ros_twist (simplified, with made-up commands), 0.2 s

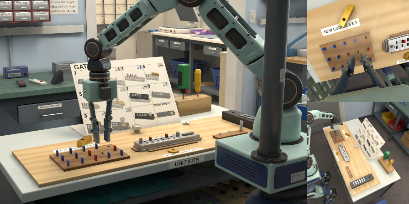R 419 370 964, -1 0 -100, 0 -100 0, 24. Base. Camera -841 912 1395, 84 -49 -23, -50 -86 0

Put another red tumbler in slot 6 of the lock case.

twist: {linear: {x: -0.009, y: 0.144, z: -0.047}, angular: {x: 0.00, y: 0.00, z: 0.00}}
gripper: {position: 0.024}
cmd_vel: {linear: {x: 0.000, y: 0.000}, angular: {z: 0.00}}
